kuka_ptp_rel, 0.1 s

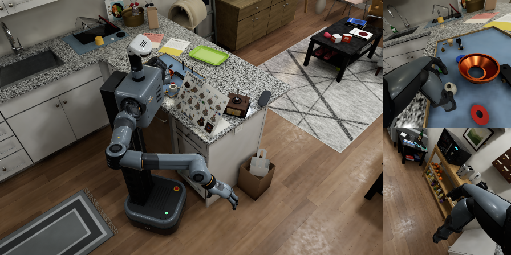R joints 52 93 -52 98 86 -51 20, 627 -446 314, 0 0 -100, 100 7 0, 96, tips 16 -13 122, 29 106 123, 6 107 124, -18 107 121. L joints -54 -1 44 110 -4 -73 124, -122 637 43, 10 34 -93, 96 -27 0, 29, tips 17 -15 108, 27 -78 109, 6 -44 75, -13 -40 67. Torso joints 840. Base. Camera 739 -1152 1494, -23 66 -71, 95 30 -2

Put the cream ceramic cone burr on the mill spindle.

L: PTP_REL {A1 0.53, A2 -0.09, A3 -0.23, A4 -1.16, A5 -0.62, A6 0.83, A7 0.34}
L: GRIP(29.2)
